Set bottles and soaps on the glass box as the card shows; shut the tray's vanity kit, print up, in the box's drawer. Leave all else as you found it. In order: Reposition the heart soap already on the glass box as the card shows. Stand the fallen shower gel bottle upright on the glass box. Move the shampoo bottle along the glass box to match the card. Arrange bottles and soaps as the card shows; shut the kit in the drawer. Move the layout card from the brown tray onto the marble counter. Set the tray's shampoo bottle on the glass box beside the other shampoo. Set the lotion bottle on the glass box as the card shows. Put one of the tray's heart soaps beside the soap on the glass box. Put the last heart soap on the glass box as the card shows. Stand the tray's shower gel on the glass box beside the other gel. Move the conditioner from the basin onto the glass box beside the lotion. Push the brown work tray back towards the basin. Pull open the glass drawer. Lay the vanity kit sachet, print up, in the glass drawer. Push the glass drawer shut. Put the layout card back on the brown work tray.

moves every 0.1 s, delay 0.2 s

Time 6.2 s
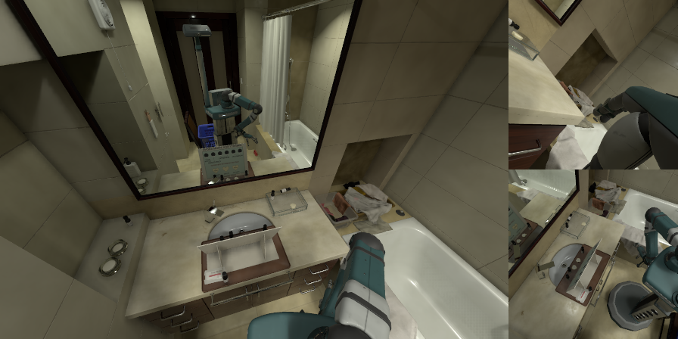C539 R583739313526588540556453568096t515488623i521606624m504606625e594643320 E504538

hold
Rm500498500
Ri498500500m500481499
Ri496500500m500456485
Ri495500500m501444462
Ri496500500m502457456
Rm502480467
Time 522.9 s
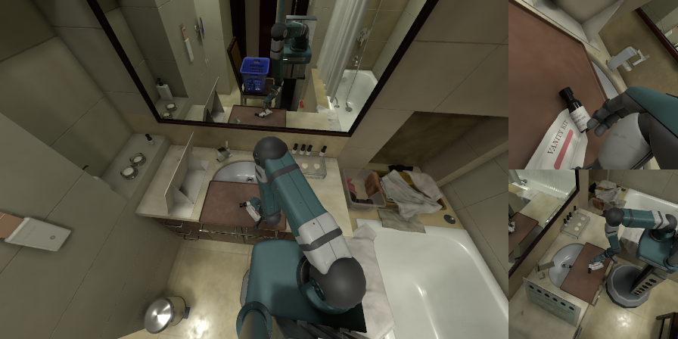C555 R502731342504599516446489583051t515511624i521577625m504577625e511595329 E508555

Rt500504500i501500500m500499500
R500503500t501512499i500494499m500497499
R500508500t499498500i500505500m500503500
R500512500
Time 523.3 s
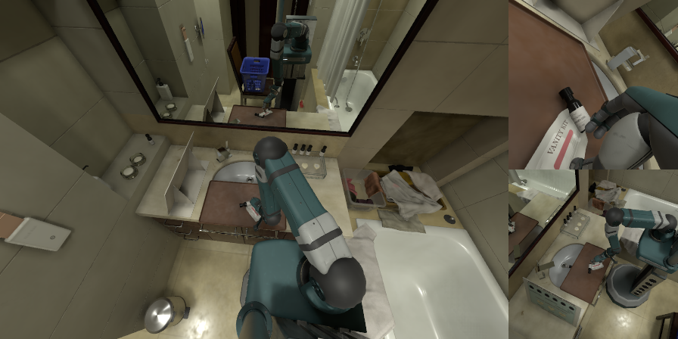C555 R502731342504599516446489583038t516520624i521572625m504574625e511596329 E508555

R500513500m500503501
R500513500
R501513500
R500509500
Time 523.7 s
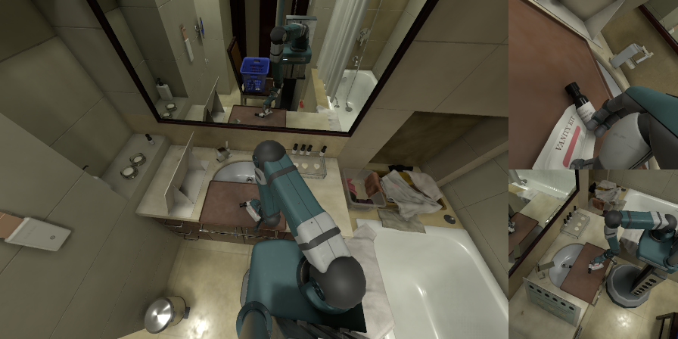C555 R502737342504599516446489583043t515518624i521575625m504576625e510601330 E508555

R500504499
R500501500
Rt501500501
Rm500501500
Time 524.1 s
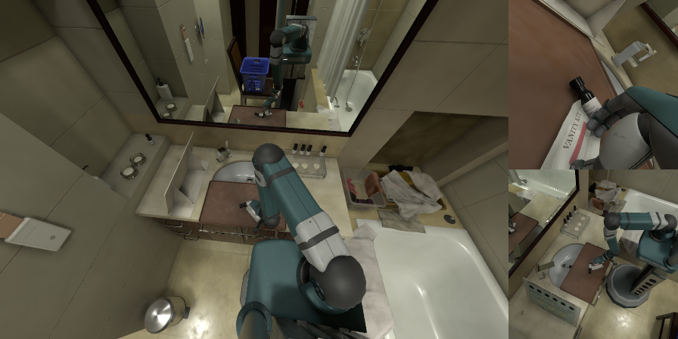C555 R502739342504599516446489583042t514518624i521575625m504575625e510604330 E508555

R500503500
R500508500
R500510500m500502500
R499510501
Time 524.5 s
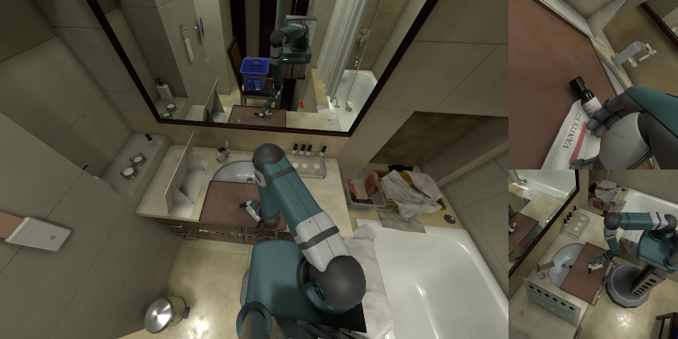C555 R502739342504599516446489583041t514519624i521575625m504575625e510604331 E508555

R499509501
Rt502497501
R499508501
hold
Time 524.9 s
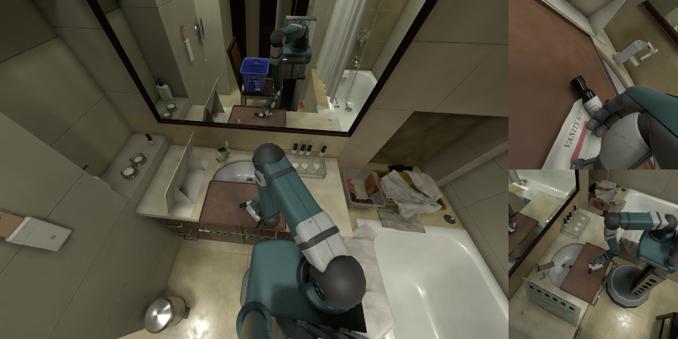C555 R502739342505599515446490583041t514519624i521575625m504576625e510604331 E508555

Rt502496501m500501501
hold
hold
Rt503496501m500502501
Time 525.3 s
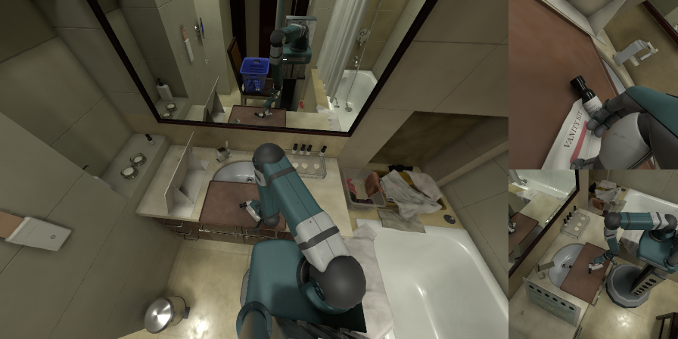C555 R502739342505599515446490583041t514519624i521575625m504576625e510604331 E508555

R499510501t503493501i500503501m500505501
R499512502500500501500t503492501
R498513502t503489501i500505500m500509500
R498514503500500500500t503488501i500504500
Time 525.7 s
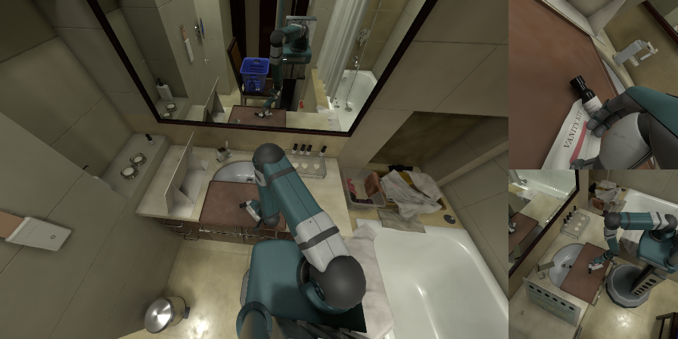C555 R502739343505599514446491584044t515518624i521577626m504577626e510603331 E508555

R498515503t503485500i500507499m500512499
R498515502t503484500i500506500m500512500
R497515502501500501500t503482500i500506500m500515500
Rt503481500i500503500m500515500
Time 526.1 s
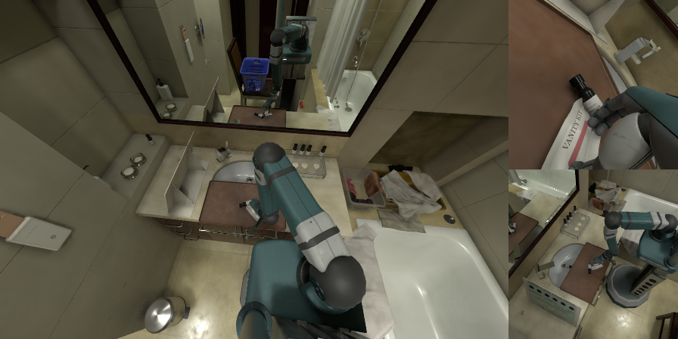C555 R502740344506599512446493584052t515514624i521584625m504581624e510603331 E508555

R498515501501500501500t504479499i500504500m500517500
R498515501t504478499m500517500
R498515501t504477499m500518501
R498515500501499500500t504477499m500518501
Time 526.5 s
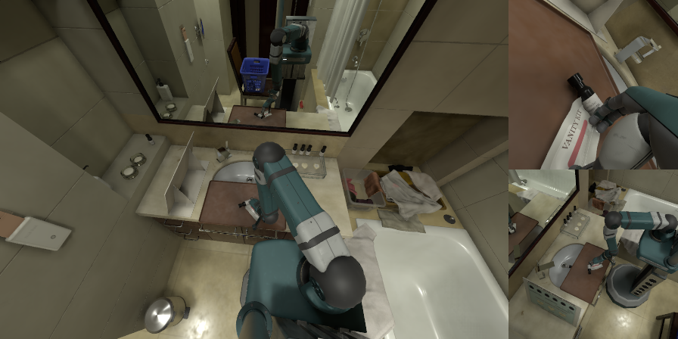C555 R501740345505599512446493584061t515510624i521587625m504585624e510602331 E508555

R498516499t504477498m500518501
Rt503476498i500503500m500518501
Rt503476497m501519501
R499517498m501519501
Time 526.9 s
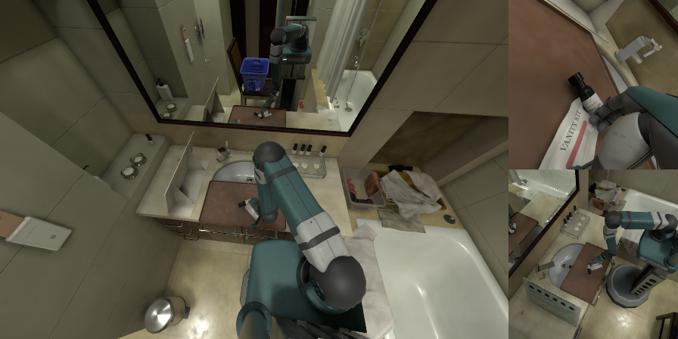C555 R501739345506599511446494584062t516509625i521587625m504586624e510602331 E508555

Rt500489498i500498500m501504501
Rt500503499i500492500m500498500
Rt500513499i500487500m500495500
Rt500514499i500487499m500495500
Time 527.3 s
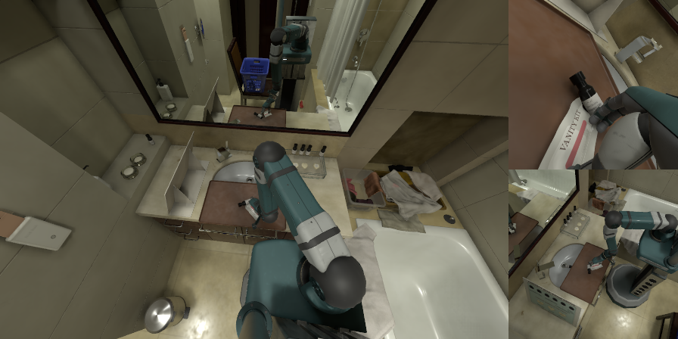C555 R502740345506599510446495584056t516511624i521583626m504581624e510601331 E508555

Rt500509500i500494499m501499500
R496515503503500502500t500502501i500502500m501502501
Rt500489500i500516500m500514501
R496515503t500498500i500507500m500506501
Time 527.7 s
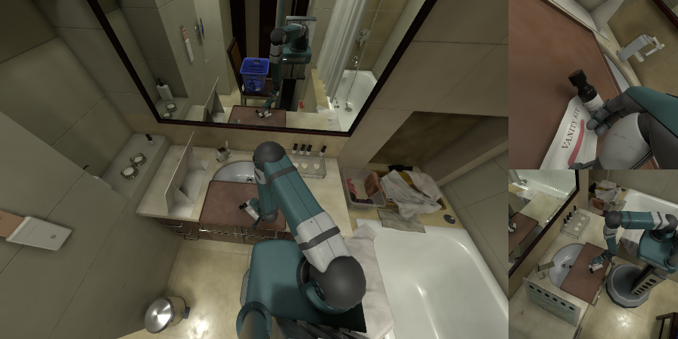C555 R501740344506599509447496584050t515512624i521577625m504578624e510601331 E508555

R497515503502499501500t501485500i500518500m500519501
R497515503t501493501i501508500m500510502
R497515504t502480500i501522498m501524500
R497515503t501478499i501521497m501524499
